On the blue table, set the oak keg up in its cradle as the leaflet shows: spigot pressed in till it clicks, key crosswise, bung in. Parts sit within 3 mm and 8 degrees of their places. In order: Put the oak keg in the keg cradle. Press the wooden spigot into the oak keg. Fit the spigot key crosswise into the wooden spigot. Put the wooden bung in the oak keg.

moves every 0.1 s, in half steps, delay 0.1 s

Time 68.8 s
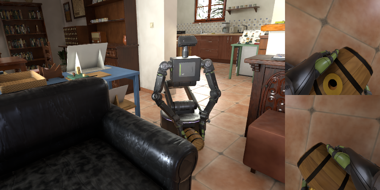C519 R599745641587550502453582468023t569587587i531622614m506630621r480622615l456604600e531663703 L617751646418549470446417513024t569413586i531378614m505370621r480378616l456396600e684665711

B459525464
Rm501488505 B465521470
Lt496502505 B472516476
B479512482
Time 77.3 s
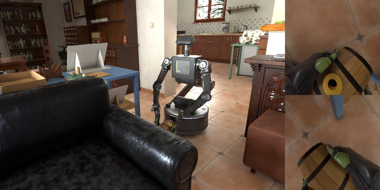C519 R541746695563550440445583511023t569587587i531622614m506630621r480622616l456604600e538663788 L557752686421549537471417548023t568412586i531378614m505370621r480378616l456397600e650665684

Lt495501505l503506504 B500500485
Lt494500505 B500500487
Rm501490506 Lt495501505 B500500488
Li500516506 B501500490
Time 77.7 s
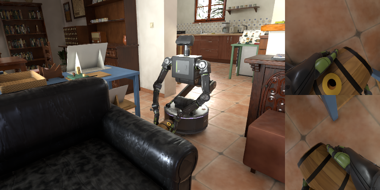C519 R538746698560550437445583513023t569587587i531622615m506630621r480622616l456604600e539663791 L554752688423549540473417549022t568411586i530377614m505370621r480378616l455396600e647665683

Lt496502504l504507503 B501500491
Ll504508503 B500500493
Lt496502504 B500499495
Li500516507 B500500497
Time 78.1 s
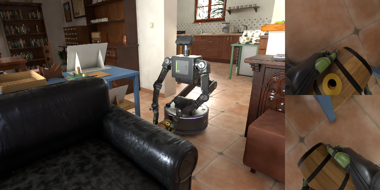C519 R536746700558550436445583514024t569587587i531622614m506630621r480622616l456604600e539663793 L552752690424549542474417550023t568412586i530378614m505370621r480378616l456397600e645665682

Ri499481507m501489505
Lt494500504 B500500499
Rm501489504 Ll503507504 B500500498
Rm501490504 Li500516507 B500500495
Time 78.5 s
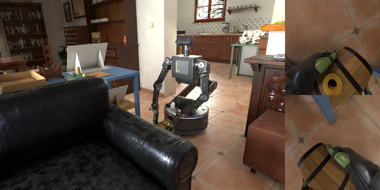C519 R536746701558550436445582515023t569587587i531621614m506630622r480622616l456604600e540663793 L552752690424549543475417550023t568412586i531378614m505370621r480378616l456397600e644665682

Rr500495503 B500500493
B500500492
B500500490
B500500488
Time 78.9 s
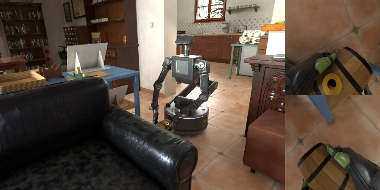C519 R535746703557550434446583516023t569587587i531621614m506630621r480622616l456604600e541663795 L550752692425549544476417551023t568412586i531378614m505370621r480378616l456396600e642665681

Ri499482508 B500500487
Rm501491505 Li501516507 B501500486
B501500485
Ri499482508 B500500484
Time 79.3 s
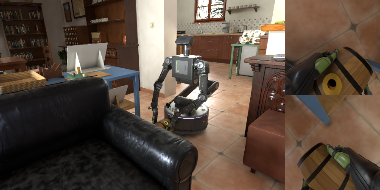C519 R532745706554550432447583518024t569587587i531622614m506630621r480623616l456604600e542663798 L547752695427549547478417552023t568412586i531378614m505370621r480378616l456396600e639665680

Rr501494503 B500500483
Lt495501505 B500500483
B501500483
B501499483
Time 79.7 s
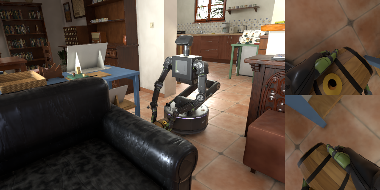C519 R530745711550550429447583521024t569587587i531622614m506631621r480623616l456604600e544663802 L544752698429549551481417553023t568412586i531378614m505370621r480378616l456396600e635665679

Lt495501504i500516507l502508504 B500499484
Rm501489505 B500500485
Ri499481507 B500500485
B500500486
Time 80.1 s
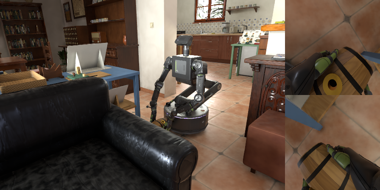C519 R527745715547550427449582523024t569587587i531622614m506630621r480623616l456604600e546663806 L541752702432549554483417554023t568412586i531378614m505370621r480378616l456397600e630665678

Ri499481507 B500500487
Rr501494502 Ll503507504 B501500488
B501500489
B500500491
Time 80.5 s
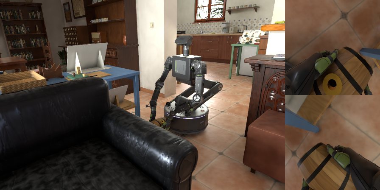C519 R525745719544550425450582526023t569587587i531621614m506630621r480622616l456604600e548663808 L539752705434549557485417554023t568412586i531378614m505370621r480378616l456396600e627665678

Li500516507 B500500494
B500500496
B500500497
Rr501495503
